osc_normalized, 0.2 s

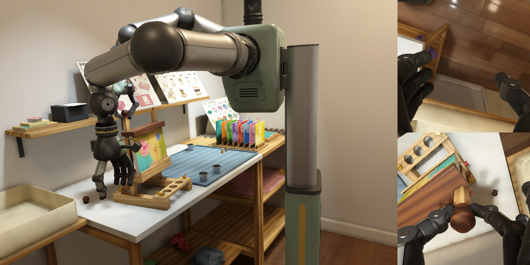R 548 80 372, 2 1 -100, 58 81 2, 13, tips 0 -18 142, 23 77 145, 0 13 144, -23 77 145. L 377 438 236, 0 0 -100, 0 100 0, 79, tips 0 49 145, 23 -47 147, 0 -47 147, -23 -47 147. Base. Camera -144 1143 560, 34 -92 -21, -94 -33 -6

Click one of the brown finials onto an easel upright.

[0.000, 0.000, 0.000, 0.000, 0.000, 0.000, 0.75, 0.000, -0.167, 0.079, 0.000, 0.000, 0.000, 0.000, 0.236, 0.138, 0.000, 0.000, 0.000, 0.000, 0.000, 0.000, 0.000, 0.000, 0.000, -0.27, 0.000, 0.000, 0.000, 0.000, 0.000, 0.000, 0.000, 0.000, 0.000, 0.000, 0.000, 0.000, 0.000, 0.000, 0.000]
